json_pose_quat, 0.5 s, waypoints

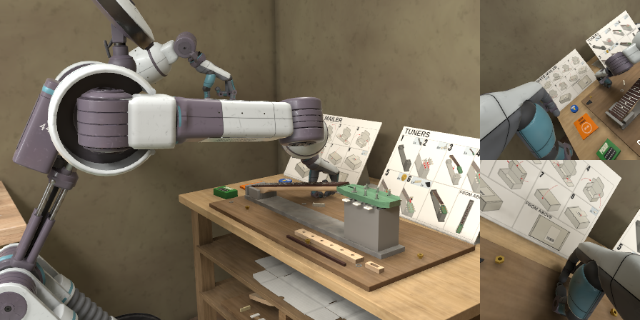R 852 238 14, 0 0 -100, 100 3 0, 0, tips 24 43 133, 27 72 135, 9 54 84. L 561 516 353, 0 0 -100, -100 0 0, 42, tips 21 -16 153, 21 -101 155, 9 -55 92. Base. Camera -19 -1274 566, 33 92 -23, 94 -35 -4
{"right": {"position": [0.852, 0.238, 0.014], "rotation": [0.001, 0.695, 0.719, 0.000], "gripper": 0.000, "thumb": [0.024, 0.043, 0.133], "index": [0.027, 0.072, 0.135], "middle": [0.009, 0.054, 0.084]}, "left": {"position": [0.561, 0.516, 0.353], "rotation": [0.002, -0.707, 0.707, -0.001], "gripper": 0.042, "thumb": [0.021, -0.016, 0.153], "index": [0.021, -0.101, 0.155], "middle": [0.009, -0.055, 0.092]}, "base": [0.000, 0.000, 0.000]}

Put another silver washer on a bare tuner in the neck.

{"right": {"position": [0.848, 0.222, 0.077], "rotation": [0.003, 0.697, 0.717, -0.004], "thumb": [0.024, 0.045, 0.132], "index": [0.027, 0.069, 0.135], "middle": [0.009, 0.055, 0.083]}, "left": {"gripper": 0.041, "index": [0.021, -0.100, 0.155], "middle": [0.009, -0.054, 0.092]}}
